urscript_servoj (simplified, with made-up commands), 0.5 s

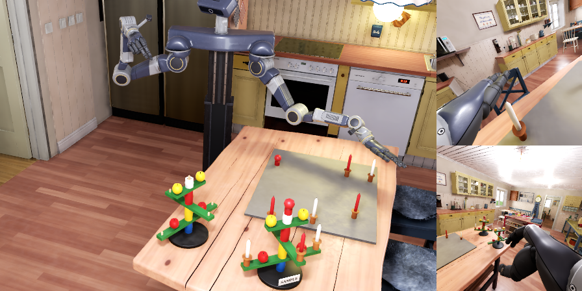R joints 89 76 -19 112 112 -91 33, 339 -301 473, 35 57 -74, 91 0 42, 46, tips 15 16 125, 23 77 126, 6 78 126, -10 40 66, -21 39 59. L joints 58 52 -1 41 33 -39 -16, 528 742 80, 47 6 -88, -55 -76 -35, 29, tips 56 -104 74, 27 -143 97, 4 -153 102, -18 -145 98, -40 -122 86. Torso joints 692. Base. Camera 2279 104 1063, -89 -4 -46, -6 100 4
right: servoj([1.5463, 1.3212, -0.3251, 1.9462, 1.9521, -1.5808, 0.5690])
right: rq_move(133)
right: set_thumb([0.015, 0.016, 0.125])
right: set_index([0.023, 0.077, 0.126])
right: set_middle([0.006, 0.078, 0.126])
right: set_ring([-0.010, 0.040, 0.066])
right: set_little([-0.021, 0.039, 0.059])
left: servoj([1.0198, 0.9059, -0.0111, 0.7220, 0.5690, -0.6857, -0.2714])
left: rq_move(177)
left: set_thumb([0.056, -0.104, 0.074])
left: set_index([0.027, -0.143, 0.097])
left: set_middle([0.004, -0.153, 0.102])
left: set_ring([-0.018, -0.145, 0.098])
left: set_little([-0.040, -0.122, 0.086])
set_torso([0.692])
set_base([0.000, 0.000, 0.0000])

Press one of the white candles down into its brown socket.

right: servoj([1.5469, 1.3179, -0.3257, 1.9483, 1.9516, -1.5809, 0.5679])
right: rq_move(132)
right: set_middle([0.006, 0.077, 0.126])
right: set_ring([-0.010, 0.041, 0.065])
right: set_little([-0.021, 0.040, 0.059])
left: servoj([0.9996, 0.8669, -0.1365, 0.7655, 0.5113, -0.5596, -0.4079])
set_torso([0.693])
